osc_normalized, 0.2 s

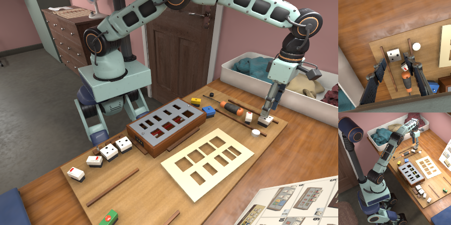R 567 379 876, 0 0 -100, 13 -99 0, 54. Base. Camera 802 -225 1278, -65 45 -61, 58 82 -1

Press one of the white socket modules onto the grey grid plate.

[-0.002, 0.006, -0.044, 0.000, 0.000, 0.000, 0.22, 0.000, 0.000, 0.000]
